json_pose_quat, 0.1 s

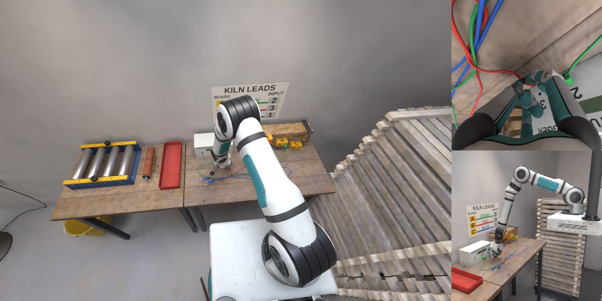R 612 131 31, 36 -13 -92, 92 -8 37, 43, tips 0 28 100, 9 -2 142, 18 24 147, -18 25 146, -15 -3 145. Base. Camera 17 181 974, 59 -6 -81, -10 -100 0
{"arm": {"position": [0.612, 0.131, 0.031], "rotation": [0.172, 0.729, 0.656, 0.093], "gripper": 0.043, "thumb": [0.000, 0.028, 0.100], "index": [0.009, -0.002, 0.142], "middle": [0.018, 0.024, 0.147], "ring": [-0.018, 0.025, 0.146], "little": [-0.015, -0.003, 0.145]}, "base": [0.000, 0.000, 0.000]}

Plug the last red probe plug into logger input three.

{"arm": {"position": [0.607, 0.131, 0.032], "rotation": [0.175, 0.727, 0.657, 0.096], "thumb": [0.000, 0.027, 0.099], "index": [-0.003, -0.002, 0.135], "little": [-0.002, -0.001, 0.137]}}
